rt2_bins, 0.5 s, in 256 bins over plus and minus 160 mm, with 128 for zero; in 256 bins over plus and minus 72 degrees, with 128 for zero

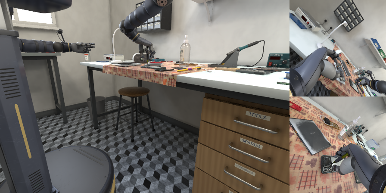R 549 -189 818, 12 -9 -99, 73 -67 15, 23, tips 15 28 125, 24 66 126, 7 66 125, -10 40 65, -21 39 57. L 471 230 904, 29 -96 0, -96 -29 0, 35, tips 15 -22 124, 24 -72 125, 6 -72 125, -10 -40 66, -22 -39 59. Base. Camera -283 -670 856, 82 49 -29, 52 -86 0

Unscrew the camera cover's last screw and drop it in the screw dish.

0 129 130 128 128 128 102 195 128 128 128 128 128 128 128 128 128 128 128 129 128 128 129 128 128 128 128 128 128 163 128 128 128 128 128 128 128 128 128 128 128 128 128 128 128 128 128 128
